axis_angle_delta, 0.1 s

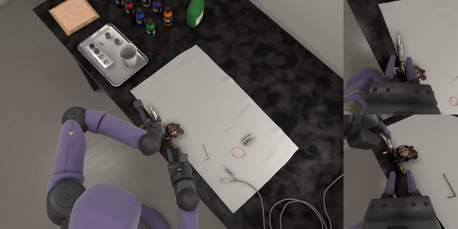R 382 116 33, 43 80 -41, 88 -47 0, 24. L 399 240 55, 44 47 -77, 85 -50 19, 24. Camera 222 -39 1034, 23 25 -94, 75 -67 1

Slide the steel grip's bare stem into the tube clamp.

right position: 0.0 0.0 0.0
left position: -0.6 -0.2 0.0; rotation: 0.29 -0.21 -0.93 9.2
